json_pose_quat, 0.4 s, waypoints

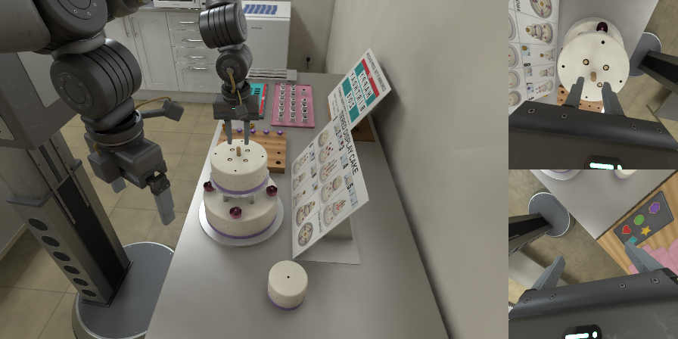R 431 -291 1213, 0 0 -100, 91 -42 0, 110. L 512 56 1097, 0 0 -100, -99 -12 0, 34. Base. Camera 670 -595 1579, -13 74 -66, 98 17 0
{"right": {"position": [0.431, -0.291, 1.213], "rotation": [0.002, -0.844, -0.537, 0.001], "gripper": 0.110}, "left": {"position": [0.512, 0.056, 1.097], "rotation": [0.000, -0.749, 0.663, -0.001], "gripper": 0.034}, "base": [0.000, 0.000, 0.000]}

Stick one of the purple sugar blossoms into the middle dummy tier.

{"left": {"position": [0.502, 0.198, 1.055], "rotation": [0.000, -0.748, 0.663, -0.001]}, "base": [0.000, 0.000, 0.001]}
